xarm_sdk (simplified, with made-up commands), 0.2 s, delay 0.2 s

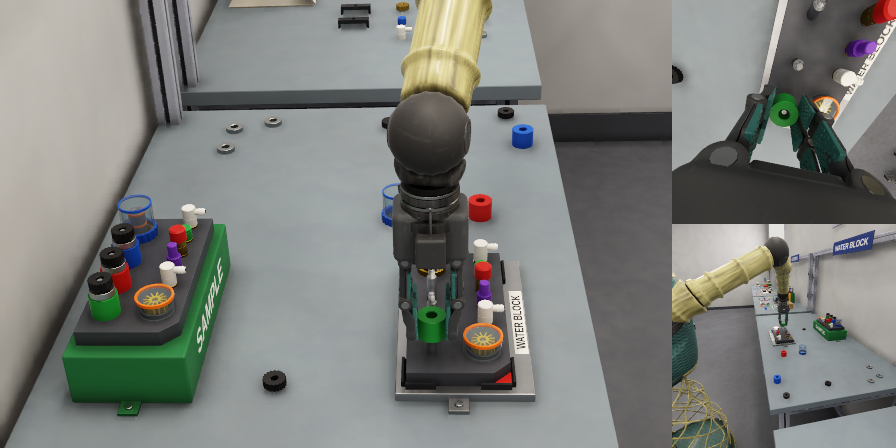R 821 24 947, 0 1 -100, -89 45 0, 31. Camera 1275 919 1684, -31 -80 -52, -92 39 -5
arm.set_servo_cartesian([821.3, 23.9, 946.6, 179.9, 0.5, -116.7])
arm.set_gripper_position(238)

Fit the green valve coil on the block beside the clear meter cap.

arm.set_servo_cartesian([821.2, 23.8, 921.7, 180.0, 0.6, -116.8])
arm.set_gripper_position(209)
